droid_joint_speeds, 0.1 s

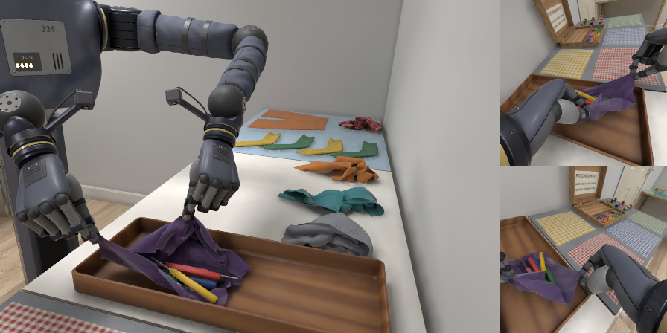R joints 47 33 -66 116 15 -84 106, 542 -65 106, 23 40 -88, 88 -47 2, 0, tips 15 41 123, 17 53 124, 7 45 63, -10 42 56, -22 42 51. L joints 85 45 -105 97 82 -28 40, 566 90 102, -16 -39 -91, -92 39 0, 0, tips 15 -39 125, 17 -52 126, 6 -45 63, -10 -43 56, -22 -41 51. Torso joints 658. Base. Camera 1056 -220 401, -69 64 -34, 67 74 4

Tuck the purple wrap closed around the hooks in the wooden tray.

[-0.02, 0.02, 0.00, 0.00, -0.01, 0.03, 0.00, 1.00, 0.000, 0.000, 0.000, 0.000, 0.000, 0.000, 0.000, 0.000, 0.000, 0.000, 0.000, 0.000, 0.000, 0.000, 0.000, 0.01, 0.04, 0.01, 0.04, 0.02, -0.02, -0.02, 1.00, 0.000, 0.000, 0.000, 0.000, 0.000, 0.000, 0.000, 0.000, 0.000, 0.000, 0.000, 0.000, 0.000, 0.000, 0.000, 0.000, 0.000, 0.000, 0.00]
